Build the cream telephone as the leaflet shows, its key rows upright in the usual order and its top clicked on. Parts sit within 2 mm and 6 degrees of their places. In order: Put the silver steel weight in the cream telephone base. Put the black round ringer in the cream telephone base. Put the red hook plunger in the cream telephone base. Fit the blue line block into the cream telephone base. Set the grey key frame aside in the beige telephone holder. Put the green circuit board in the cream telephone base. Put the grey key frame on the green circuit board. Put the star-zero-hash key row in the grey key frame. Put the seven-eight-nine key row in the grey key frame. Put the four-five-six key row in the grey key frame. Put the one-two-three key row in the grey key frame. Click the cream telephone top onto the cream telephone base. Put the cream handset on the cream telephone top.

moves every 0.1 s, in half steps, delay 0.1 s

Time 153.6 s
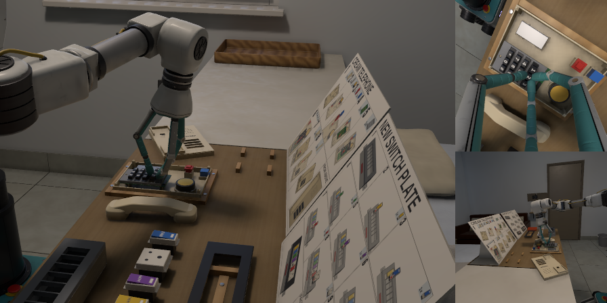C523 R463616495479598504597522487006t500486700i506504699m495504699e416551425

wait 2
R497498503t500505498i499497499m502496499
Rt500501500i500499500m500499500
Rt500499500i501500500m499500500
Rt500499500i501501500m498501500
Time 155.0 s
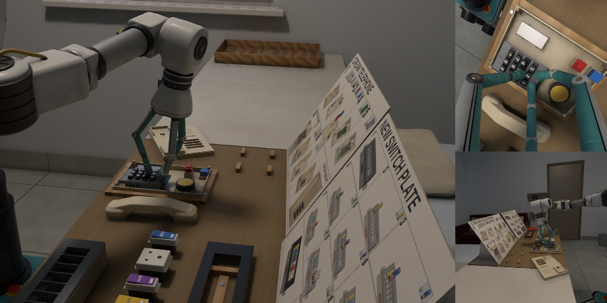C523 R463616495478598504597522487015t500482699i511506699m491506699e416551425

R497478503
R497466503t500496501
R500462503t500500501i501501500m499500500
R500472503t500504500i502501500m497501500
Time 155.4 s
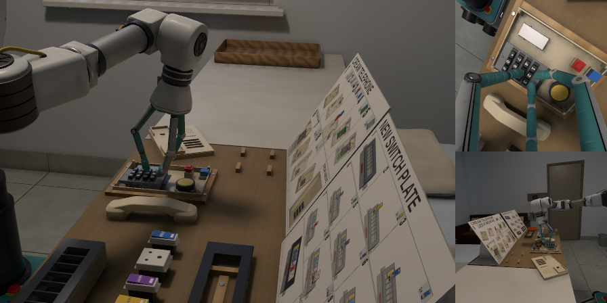C523 R463613495478598504597522487018t500478700i511506699m490507699e417550425

R499484501t500506500
Ri502501501m497501501
hold
hold
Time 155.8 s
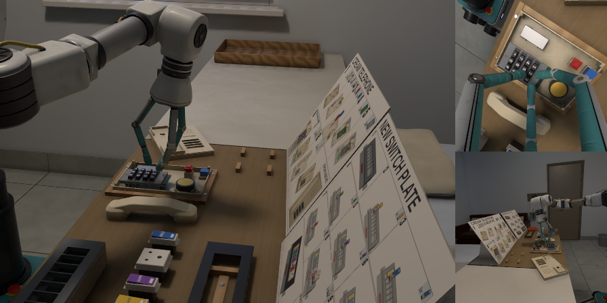C523 R463610495479598504597522487018t500483700i513508699m487508699e417548425

hold
Rt500491502i508504502m492505502
Rt500460504i535520504m465520504
Rt500424497i567539496m433539496
Rt500413484i579546482m421546482
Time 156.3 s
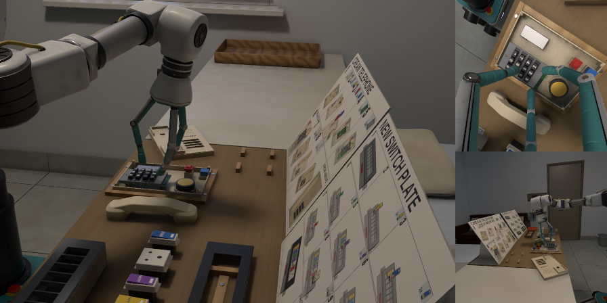C523 R463610495479598504597522487069t500458704i535520704m465520704e417548425

Rt500433479i560535478m440534478
hold
hold
Ri502501498
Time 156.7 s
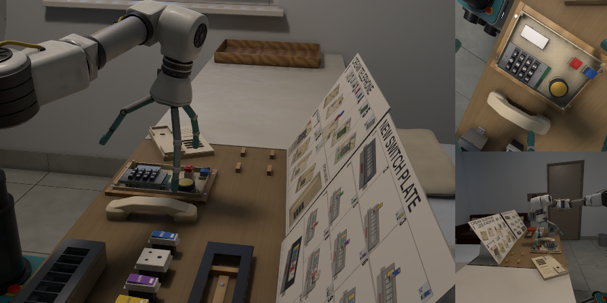C523 R463610495479598504597522487175t500376684i607562683m393561683e417548425

Rt500501500i499499500m501500500
R499500511500498500500t500508503i493496503m507497503
R502500526500496497500t500513507i489494508m511494508
R506502554500490494500t500512507i489494508m511494508
R511504584502484490500t500509506i490494508m510494508
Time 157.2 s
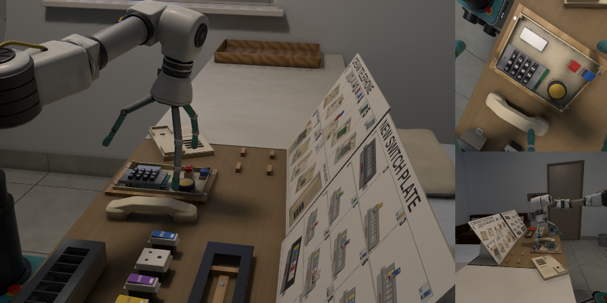C523 R464610497479598504597521488175t500385688i600558687m400558687e418549426

R516506615503478489500t500507504i491494507m509494507
R520506641504472486500t500506504i497498503m504498503
R522504658504470483500t500505503i497498503m503498503e564506607
R522500667502468482500t500504503i498499502m502499502e562498616
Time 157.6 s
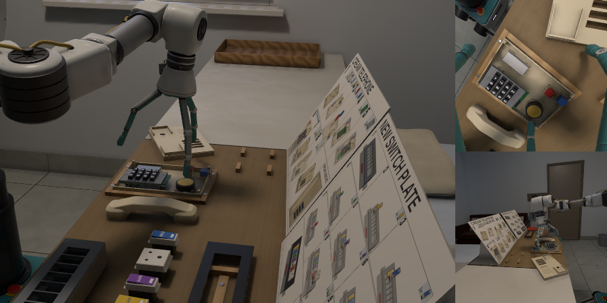C523 R467612516485599503599515501175t500395694i591552695m410552695e425550436

R522498667501468480500t500503501i494497503m505497503e558494623
R523498665499466482500t500500501i499499501m501499501e552494629
R521500654501470483500t500500501e542496624
R519506637501472486500
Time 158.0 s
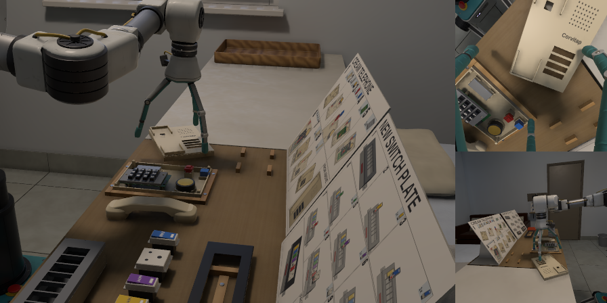C523 R472612543495600501598505520175t500397696i588550697m412550697e436549457

R513514607501480489500t500501500
R509524575500484492500
R505522544
R502514523502496496500
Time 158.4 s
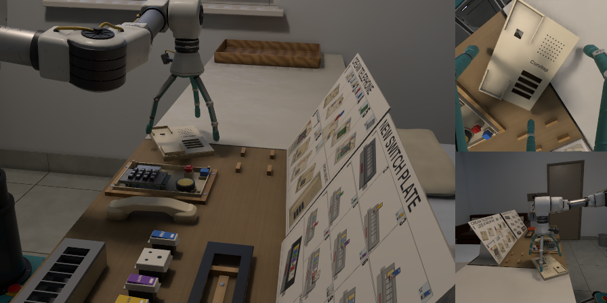C523 R475615560500600500595500532175t500398696i589551697m412551697e440550474

hold
R497500503
hold
hold
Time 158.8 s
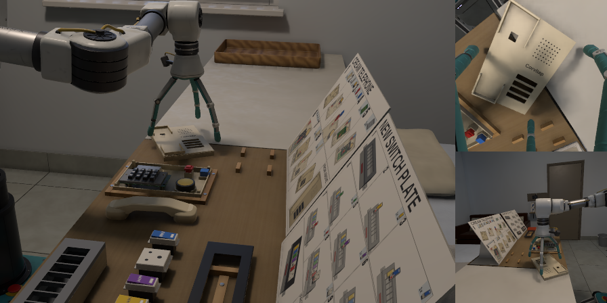C523 R475616562501600501595498533175t500398696i589551697m411551697e440551476

hold
R500508500
R500518497
R500528497
R499530499
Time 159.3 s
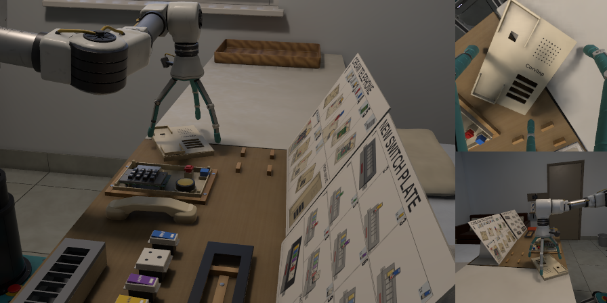C523 R475617562502600501595498533175t500398696i589551697m411551697e440551476

R499526501
R498520504
hold
R497504503
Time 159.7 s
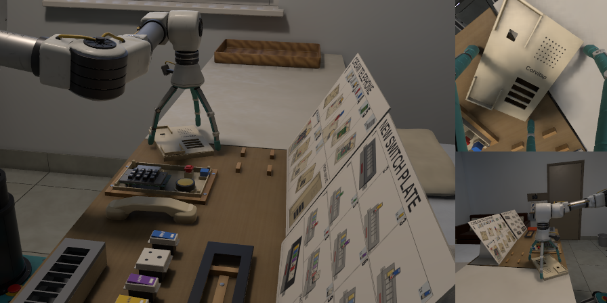C523 R475622561501600501595498533175t500398696i589551697m411551697e440554476

hold
hold
hold
Rt500503502i496498502m504498502
Rt500508503i491495503m509495503
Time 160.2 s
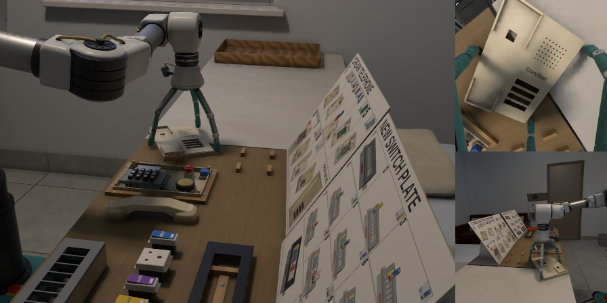C523 R475623562502600501595498533175t500398696i589551697m412551697e440555476

Rt500512503i488494503m511494503
Rt500511501i491495501m509495501
Rt500501500i499500500
Rt500506503i494495503m506495503
Rt500515505i483488506m516489506
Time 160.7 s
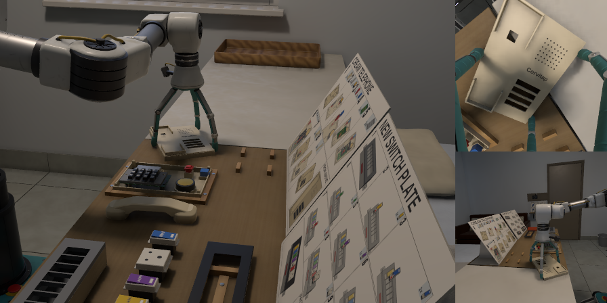C523 R475623562502600501595498533172t500406698i579547699m421547699e440555476

Rt500525506i473482506m525483506
Rt500526505m524482505
Rt500526505i484482503m517482503
Rt500524505i490481503m510481503
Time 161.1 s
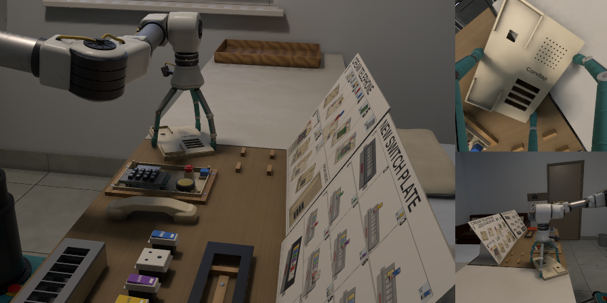C523 R475623562502600501595498533157t500407699i567545702m433545702e440554476

Ri491479503m509480503
Ri491479503m508479503
Ri481484503m518484503
hold
R499492501
R499482501i487483503m515483503
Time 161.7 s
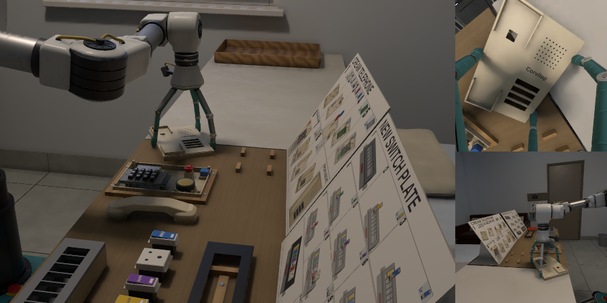C523 R475623562502600501595498533154t500407699i564545703m435545702e440555476

R499464499500504500500
R498448491500510500500i489482503m513482503
R496440474500526500500e500468476
R493444450499546501500
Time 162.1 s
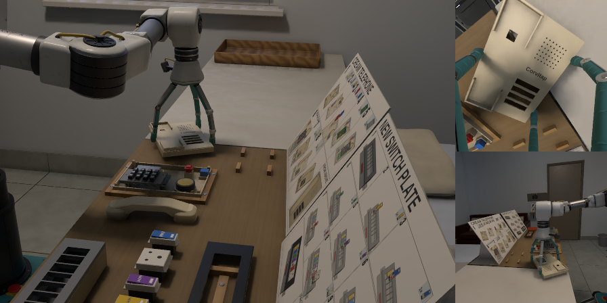C523 R475618561502600501595498531153t500406699i564544703m436544703e440553475

R487456420499570501500i485484503m515484503
R483474394499594501500
R479488376499612501500
R478496366500622503500
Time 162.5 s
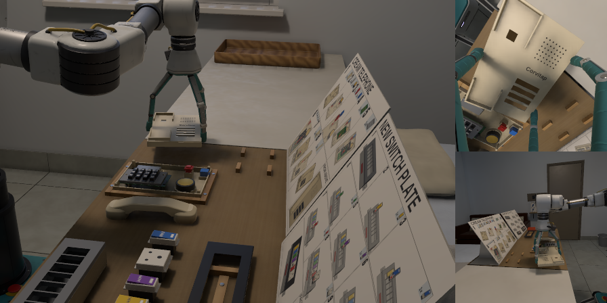C523 R474611550502600500600498497153t500406699i564544703m436544703e438549465

R479496360499626501500e449510379
R477498359499628501500e442508380
R479498360499628501500i487484502m513483502e436506385
R477498362499628501500e430506390
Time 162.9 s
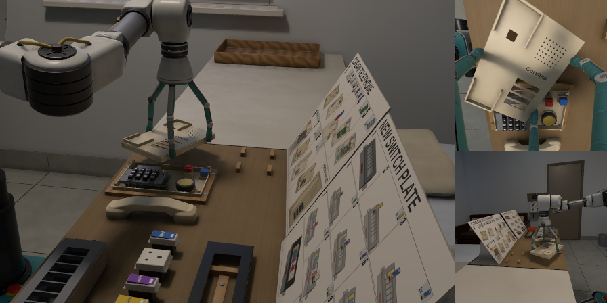C523 R470611526501600500573499432152t500406699i563544703m437544703e430551445

R478498371497620500500
R481502387497604500500
R486506413497582500500
R490510439497558500500
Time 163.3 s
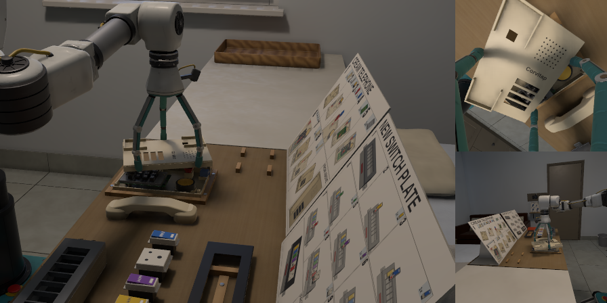C523 R467611504500600499513499401152t500406699i562544703m437544703e419552428

R493512466497536500500i488483502m512483502
R495514486
R497512497500506500500
hold
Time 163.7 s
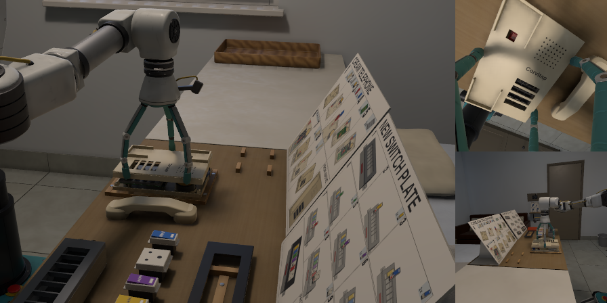C523 R465613495500600498485498401152t500406699i563544703m437544703e414554423

Ri488482502m511482502
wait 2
Ri487484503m514484503
R497498503499500499500
R497498503497500500500
R497500503
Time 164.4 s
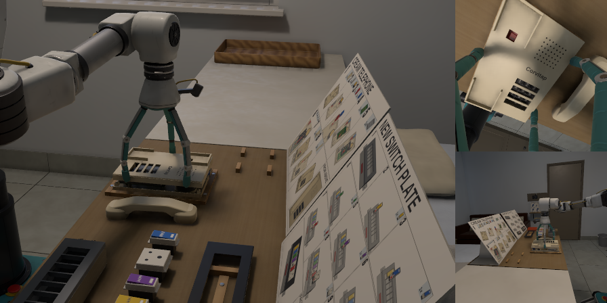C523 R465614495500600498485498401152t500406699i563544703m437544703e413554423

hold
R499502501
R499504501
R499504501
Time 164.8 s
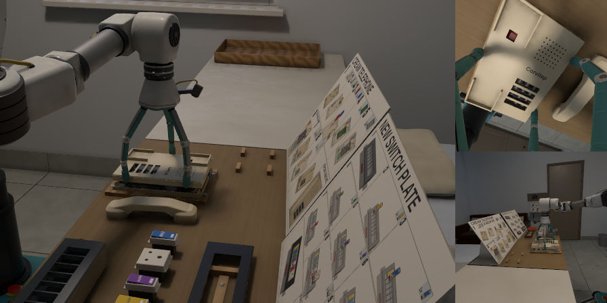C523 R465615495500600497485497401152t500406699i563544703m438544703e414554423

R499506501
R499506501
R497506503
R497506503
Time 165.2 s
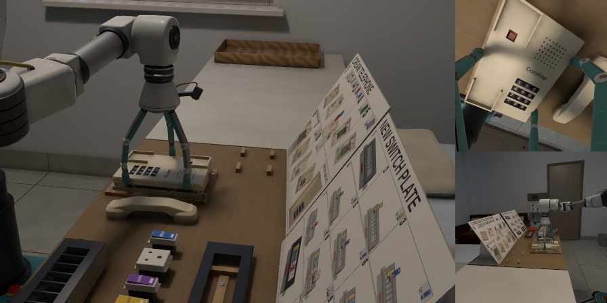C523 R465616495500600497485497401152t500406699i563544703m438544703e413555423

R497506503
R499508501
R499498501
hold
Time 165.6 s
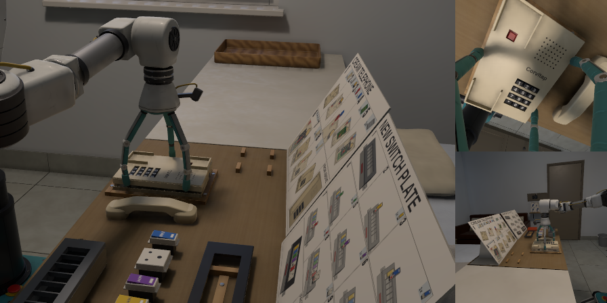C523 R465617495500600497485497401152t500406699i563544703m438545703e413556423

Ri486484502m511483502
hold
hold
Ri487484502m512484502
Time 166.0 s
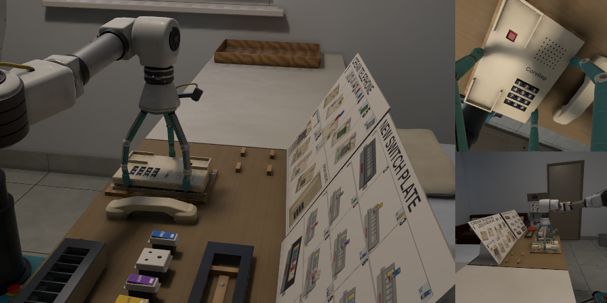C523 R465616495500600497485497401151t500406699i562544703m438544703e413556423

hold
R499494501
R499492501
R499486501500500497500
R497482503
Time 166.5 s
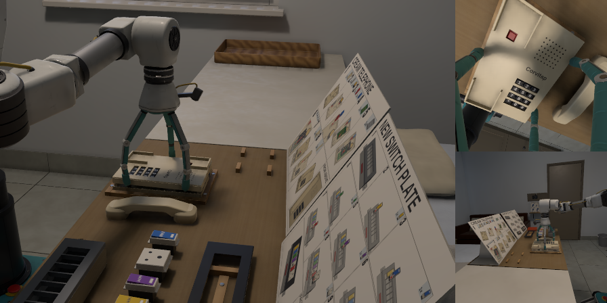C523 R465616495500600497485497401151t500406699i562544703m439544703e413555423

hold
R498490504500500497500
hold
hold
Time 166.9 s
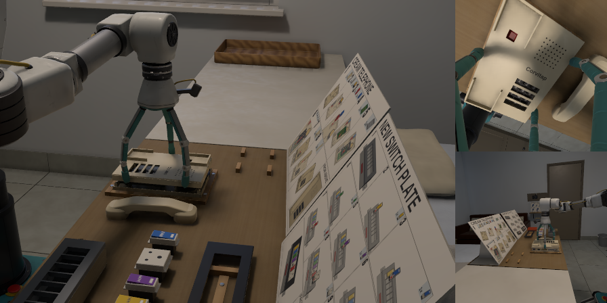C523 R465614495501600497485497401151t500406699i561544703m439544703e413555423

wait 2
R499498501
R499500501
R499502501
R497504503
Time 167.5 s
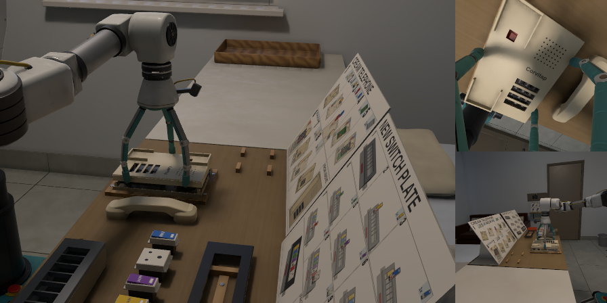C523 R465614495502600497485497401151t500406699i561544703m439544703e413555422

R497504503
R497506503
R499506501
R499506501
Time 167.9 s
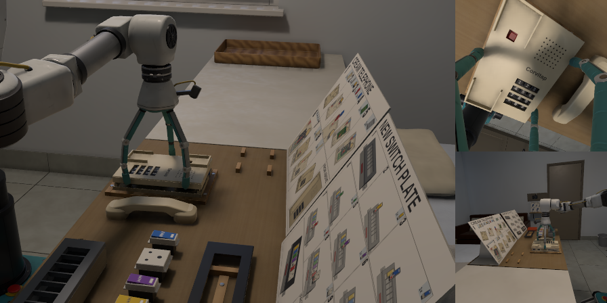C523 R465616495502600497485497401151t500406699i561544703m439544703e413555422

R499506501
R499506501
R499508501
R500508503500500500500
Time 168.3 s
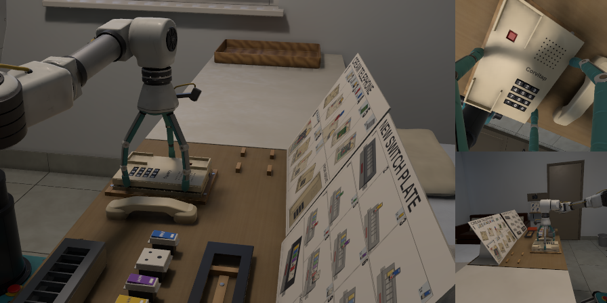C523 R465617495501600497485497401150t500406699i561544703m438544703e413556422

hold
hold
Rt500529506i483480502m518481502
R499504501t500545506i463468500m539469500
R499510501t500554505i452462497m549463497
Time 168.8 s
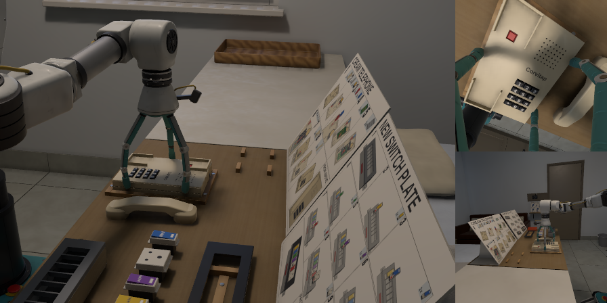C523 R465618495501600497485498401150t500407699i560545703m439544703e413557422

R499516501t500555505i456461497m543462497
R499520501i469459497m530461497
R499524501t500554506i482457498m518459498
R499526501i484456498m516457498
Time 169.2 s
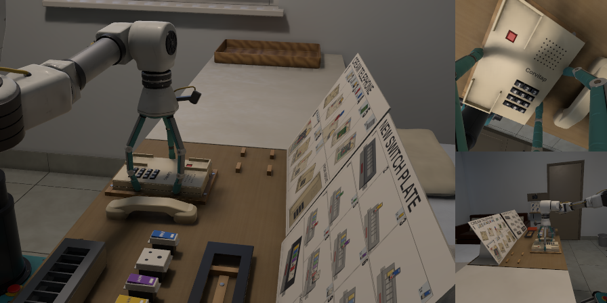C523 R465618495502600498485498401129t500407698i540544704m459543704e412557422

R499528501i470463496m530463497
R499528501
R499528501
R499530501
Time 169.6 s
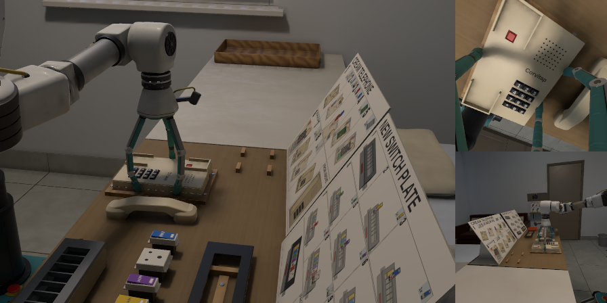C523 R465619495503600498486499401128t500407698i539544704m460543704e412558422

hold
R497530503
R496530501
hold
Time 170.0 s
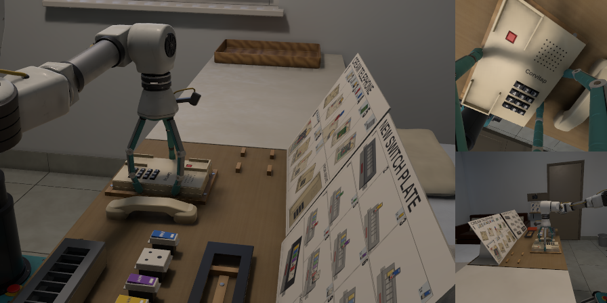C523 R465619495503600499486499401126t500407698i537545703m462544704e412558422

hold
R500500503t500543507i475472498m525473498
R499502501t500516504i492489501m508489501
R499504501t500499500i501500500m499500500
R496504501t500498500i502500500m498500500
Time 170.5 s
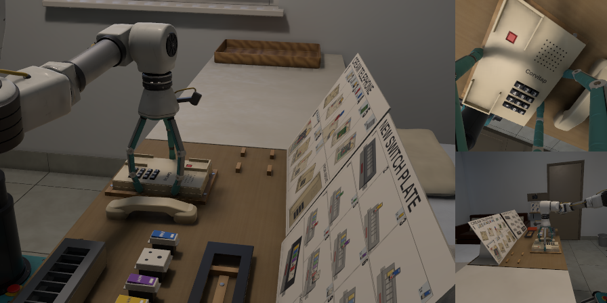C523 R466619496502600499486499401127t500406698i536546704m463545704e412558422

R497496503t500499500i502500500m498500500
R497484503t500499501i503500501m497500501
R497464503t500497501i510502501m490502501
R497450503t500492498i532505499m469510498
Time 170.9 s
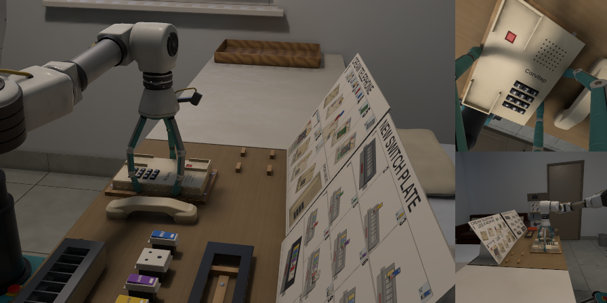C523 R465619495501600498485498401134t500403698i540546704m460546705e412558423

R500458503t500489494i540506495m461506494
Rt500494496i533503494m467503493
Rt500500499i518501494m482498494
R499496501t500504502i508499497m492499497
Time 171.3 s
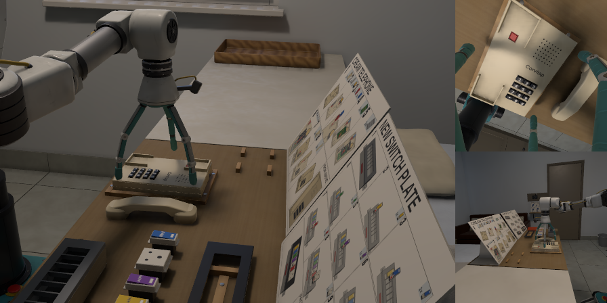C523 R466613495502600497485498401175t500393693i581551700m419551699e413555423

Rt500505503i504500498m496500499
Ri503500499
Rm498500500
Rt500502501i499498501m502498501
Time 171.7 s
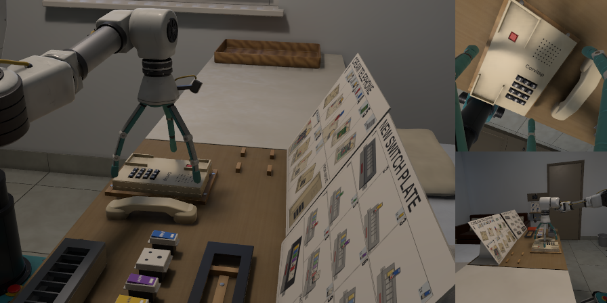C523 R465613495501600497485498401175t500398697i587551697m413551697e413555423

R499498501500498500500t500508503i493495502m507495502
R499498501500494500500t500512503i490494502m511493502
R499496499500486500500t500511502m508495501
R497496497500478500500t500510500i491495500m509495500
R499496493499468501500t500511500i489494500m510494500
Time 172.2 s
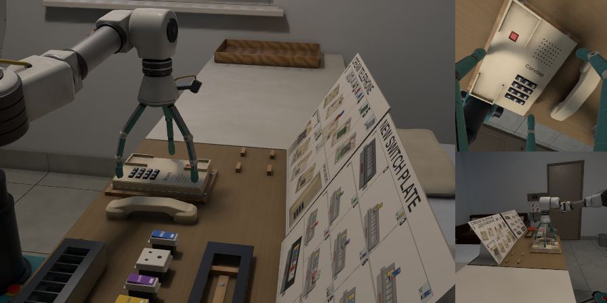C523 R465612495501600497488498401166t500410700i578545699m423544700e413555423

R496496490499460501500t500512500i489494500m510494500
R498496486499450501500t500512500i489494500m510494500
R497496484500442503500t500512500i489493500m511494500
R497498481500434503500t500512500i489493500m511494500e484490482
